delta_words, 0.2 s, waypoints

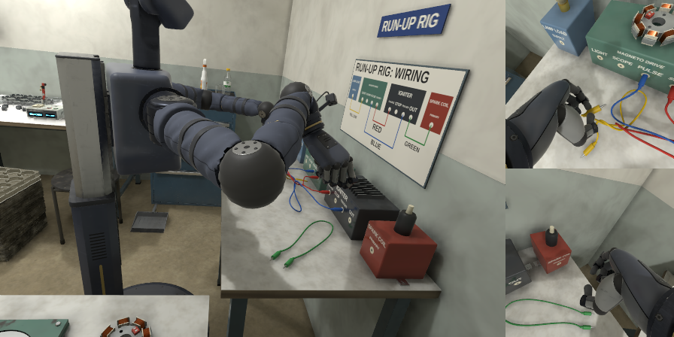R 222 275 615, 20 97 15, 61 0 -80, 11, tips 17 28 106, 17 66 107, 6 43 74, -10 40 66, -21 39 59. L 165 425 1163, 11 90 -42, -49 -32 -81, 1, tips 18 -35 106, 19 -56 108, 6 -45 63, -10 -43 56, -22 -41 51. Base. Camera 494, 4 38 92, 99 -11 0

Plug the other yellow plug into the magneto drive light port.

R right 0 open 1t500500500i500500500m500500500r500500500l500500500 L right 8 away 14 tipnear 1 ccw 9 tipleft 1 close 1t500495498i501506497m500500500r500500500l501501501 B500500500
